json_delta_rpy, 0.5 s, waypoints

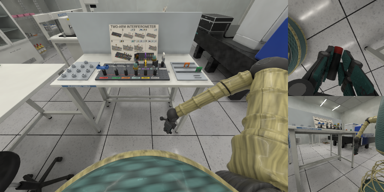R 484 -255 481, 0 0 -100, 62 -79 0, 21. Base. Camera 131 -10 1275, 70 -8 -71, -12 -99 0

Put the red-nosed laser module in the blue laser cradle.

{"arm": {"position": {"x": -0.3, "y": -0.6, "z": 116.8}, "grip": 0.00}, "base": {"forward": -0.1, "left": 0.0, "turn_left": 0.0}}
